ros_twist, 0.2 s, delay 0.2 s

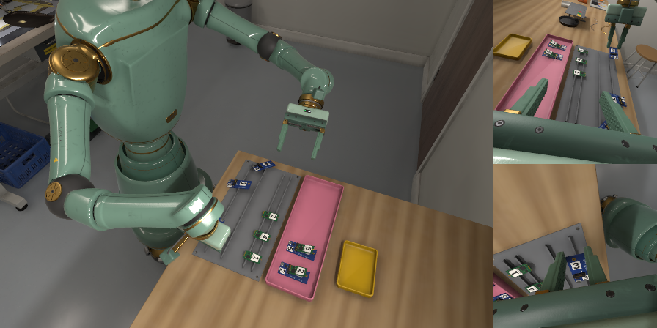R 532 -374 57, -16 21 -96, -99 -1 16, 29. L 633 -68 118, 11 -88 -46, -99 -12 -1, 81. Camera 785 -662 732, -30 60 -74, 89 45 0

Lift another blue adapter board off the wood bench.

right_twist: {linear: {x: 0.021, y: 0.072, z: 0.011}, angular: {x: 0.10, y: -0.03, z: 0.73}}
right_gripper: {position: 0.017}
left_twist: {linear: {x: 0.000, y: 0.000, z: 0.000}, angular: {x: 0.00, y: 0.00, z: 0.00}}
left_gripper: {position: 0.081}
